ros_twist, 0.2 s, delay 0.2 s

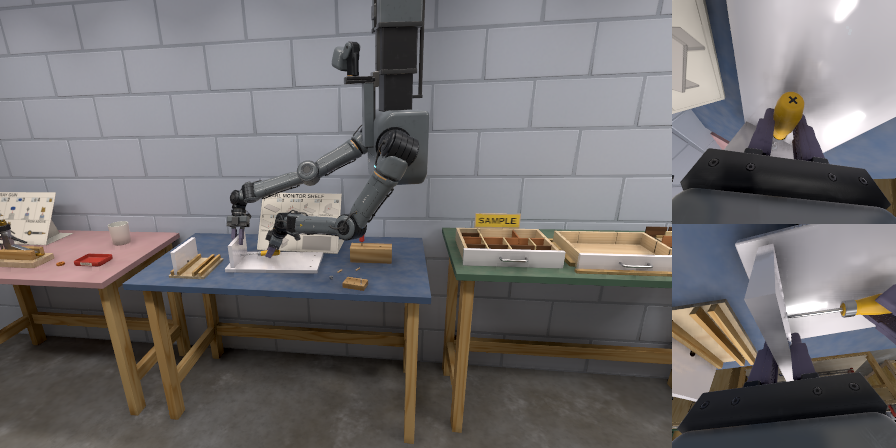R 691 -189 105, 8 41 -91, -98 19 0, 22. L 546 -157 57, 43 -35 -83, 13 93 -33, 28. Base. Camera 363 1533 748, -7 -94 -32, -100 9 -4

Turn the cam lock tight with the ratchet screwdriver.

right_twist: {linear: {x: 0.000, y: 0.000, z: 0.000}, angular: {x: 0.00, y: 0.00, z: 0.00}}
right_gripper: {position: 0.000}
left_twist: {linear: {x: -0.001, y: 0.000, z: -0.001}, angular: {x: -0.28, y: 0.03, z: 0.01}}
left_gripper: {position: 0.000}
cmd_vel: {linear: {x: 0.000, y: 0.000}, angular: {z: 0.00}}
